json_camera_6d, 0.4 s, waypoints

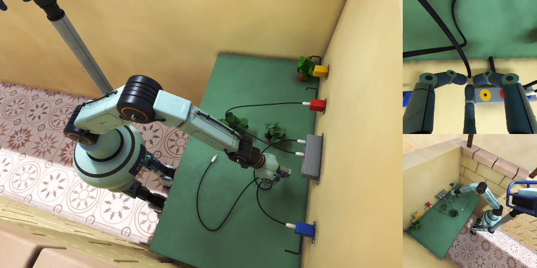R 304 161 914, 71 45 55, 56 -83 -4, 12, tips 0 -15 132, 12 8 132, -11 6 131. Base. Camera 1043, -15 -47 -87
{"arm": {"position": [0.304, 0.161, 0.914], "rotation": [-0.440, -0.332, 0.835, 0.556, -0.831, -0.038], "gripper": 0.012, "thumb": [0.000, -0.015, 0.132], "index": [0.012, 0.008, 0.132], "middle": [-0.011, 0.006, 0.131]}, "base": [0.000, 0.000, 0.000]}

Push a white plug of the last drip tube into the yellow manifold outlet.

{"arm": {"position": [0.311, 0.152, 0.912], "rotation": [-0.432, -0.329, 0.840, 0.544, -0.838, -0.047], "gripper": 0.000, "thumb": [0.000, -0.011, 0.130], "index": [0.008, 0.003, 0.129], "middle": [-0.010, 0.005, 0.130]}, "base": [0.000, 0.000, 0.000]}
